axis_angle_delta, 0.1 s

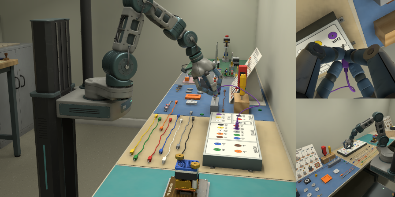R 552 125 147, 47 11 -88, 82 30 48, 15, tips 0 -14 157, 9 0 155, 0 20 156, -21 0 156. Base. Camera 617 -1551 525, -21 95 -24, 98 22 1

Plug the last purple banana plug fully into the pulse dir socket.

position: 0.6 -0.3 -0.1; rotation: -0.65 -0.31 0.69 9.3; gripper: 1.3; thumb: 0.0 0.1 -0.1; index: -0.1 0.0 0.0; middle: 0.0 -0.1 0.0; ring: 0.1 0.0 -0.1
base: 0.0 0.0 0.0
